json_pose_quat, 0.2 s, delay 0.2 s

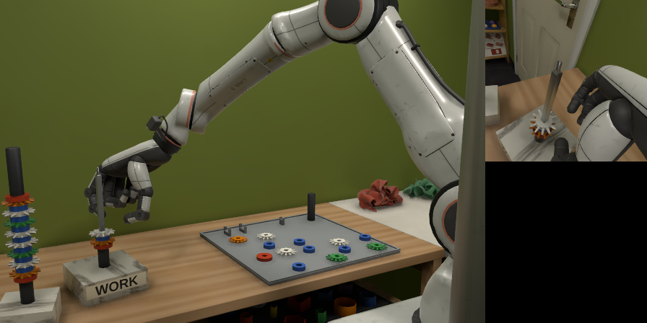R 626 411 133, -19 27 -94, 76 64 3, 30, tips 23 31 156, 23 102 158, 9 62 106, -14 58 93, -30 56 85. Base. Camera -384 588 448, 89 -42 -19, -43 -90 -1
{"arm": {"position": [0.626, 0.411, 0.133], "rotation": [0.146, -0.413, -0.895, -0.086], "gripper": 0.030, "thumb": [0.023, 0.031, 0.156], "index": [0.023, 0.102, 0.158], "middle": [0.009, 0.062, 0.106], "ring": [-0.014, 0.058, 0.093], "little": [-0.030, 0.056, 0.085]}, "base": [0.000, 0.000, 0.000]}

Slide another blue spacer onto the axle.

{"arm": {"position": [0.638, 0.321, 0.124], "rotation": [0.145, -0.440, -0.882, -0.089], "middle": [0.009, 0.062, 0.105]}}
